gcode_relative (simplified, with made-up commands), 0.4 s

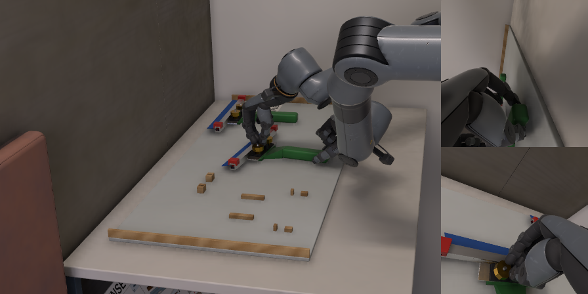R 668 -210 52, 6 -3 -100, 84 -53 7, 0, tips 8 38 123, 24 52 122, 6 57 125, -13 40 67. L 521 -209 25, 69 -12 -71, -2 98 -18, 11, tips 15 -27 123, 25 -64 125, 6 -45 63, -14 -43 56. Camera 236 1329 650, 30 -88 -36, -95 -30 -5

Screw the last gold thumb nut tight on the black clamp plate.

T1 G91 G1 X0.7 Y2.3 Z3.8 A0.3 B-0.3 C1.8 S8.6
T1 M100 (thumb) 6.3 -4.3 -0.3
T1 M100 (index) -0.3 -5.7 -1.5
T1 M100 (middle) 0.0 1.0 -0.2
T2 G91 G1 X0.5 Y1.2 Z-0.1 A0.0 B0.0 C0.1 S0.0
